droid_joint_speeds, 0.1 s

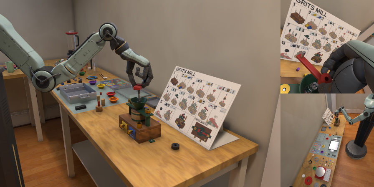R joints 98 32 100 2 -95 -2, 20 -648 1024, 0 0 -100, -8 -100 0, 21, tips 20 36 149, 31 76 150, 7 76 150, -14 52 68. Torso joints 661. Base. Camera -983 -520 1327, 94 -13 -33, -13 -99 0

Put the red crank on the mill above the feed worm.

[0.01, -0.04, 0.03, 0.01, 0.05, 0.05, 0.95, 0.000, 0.000, 0.000, 0.000, 0.000, 0.000, 0.000, 0.000, 0.000, 0.000, 0.000, 0.000, 0.000, 0.000, 0.000, 0.00]
